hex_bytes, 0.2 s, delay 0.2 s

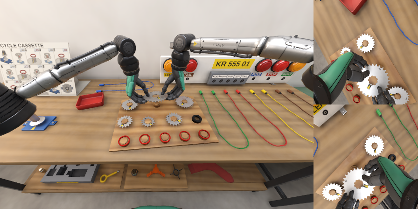R 34 291 405, -68 73 -11, 71 68 15, 3, tips 15 44 123, 21 67 125, 4 58 126, -13 58 122, -27 60 109. L -47 292 391, 67 73 14, 72 -68 11, 4, tips 16 -44 123, 21 -66 125, 4 -59 125, -13 -58 121, -27 -59 109. Base. Head 0 33. Camera 1276, 0 67 75, 100 0 0

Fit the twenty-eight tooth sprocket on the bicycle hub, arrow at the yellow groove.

65E74474E7EB904819FFB80080080080080080080080080080080080080080080069D8A97387ED7F690CFFF800800800800800800800800800800800800800800800800800800800800
